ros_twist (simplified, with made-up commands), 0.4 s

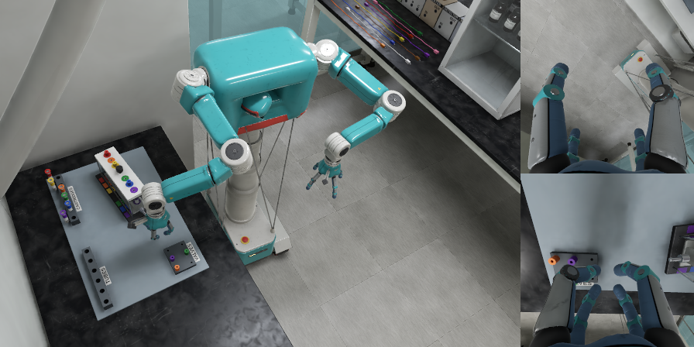R 336 -504 114, 0 0 -100, -78 62 0, 30, tips 0 -21 123, 22 0 123, 0 22 123, -22 0 123. L 394 138 152, 0 0 -100, 0 -100 0, 126, tips 0 73 123, 73 0 123, 0 -73 123, -73 0 123. Base. Camera 1141 -642 1483, -52 33 -79, 44 89 9

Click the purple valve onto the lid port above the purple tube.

right_twist: {linear: {x: 0.160, y: 0.029, z: -0.092}, angular: {x: 0.01, y: 0.00, z: -0.07}}
right_gripper: {position: 0.030}
right_thumb: {thumb_x: 0.000, thumb_y: 0.000, thumb_z: 0.000}
right_index: {index_x: 0.000, index_y: 0.000, index_z: 0.000}
right_middle: {middle_x: 0.000, middle_y: 0.000, middle_z: 0.000}
right_ring: {ring_x: 0.000, ring_y: 0.000, ring_z: 0.000}
left_twist: {linear: {x: 0.000, y: 0.000, z: 0.000}, angular: {x: 0.00, y: 0.00, z: 0.00}}
left_gripper: {position: 0.126}
left_thumb: {thumb_x: 0.000, thumb_y: 0.000, thumb_z: 0.000}
left_index: {index_x: 0.000, index_y: 0.000, index_z: 0.000}
left_middle: {middle_x: 0.000, middle_y: 0.000, middle_z: 0.000}
left_ring: {ring_x: 0.000, ring_y: 0.000, ring_z: 0.000}
cmd_vel: {linear: {x: 0.000, y: 0.000}, angular: {z: 0.000}}
